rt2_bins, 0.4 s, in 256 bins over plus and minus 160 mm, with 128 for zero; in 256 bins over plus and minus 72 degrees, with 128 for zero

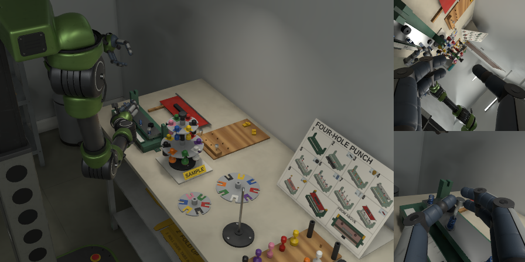R 451 296 920, 71 71 4, 63 -66 41, 8, tips 0 -13 145, 12 11 145, -12 13 147. L 518 455 1057, 27 -91 -31, 58 -11 81, 40, tips 0 29 146, 12 -28 146, -12 -28 147. Base. Camera -256 -1315 2038, 45 68 -58, 84 -53 2

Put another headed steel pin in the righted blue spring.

0 128 128 119 128 128 128 255 128 128 128 128 128 128 128 128 128 128 128 128 128 128 128 175 128 128 128 128 128 128 128 128 128 128 128 128
